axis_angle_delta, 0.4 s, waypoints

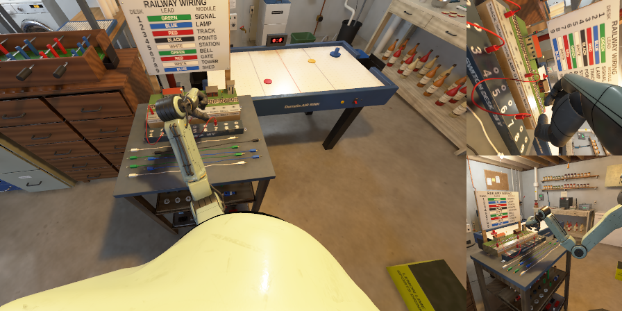R 667 253 152, 43 -46 -78, 84 53 15, 10, tips 22 36 129, 23 77 131, 8 52 89, -13 48 80. Base. Camera 101 15 668, 57 12 -81, 20 -98 0

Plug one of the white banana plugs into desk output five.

position: -7.7 -11.8 -3.1; rotation: 0.62 0.54 -0.57 8.9; thumb: 0.0 0.0 0.0; index: -0.1 0.0 -0.1; middle: 0.0 0.0 0.0; ring: 0.0 0.0 0.0
base: 0.0 0.0 0.0
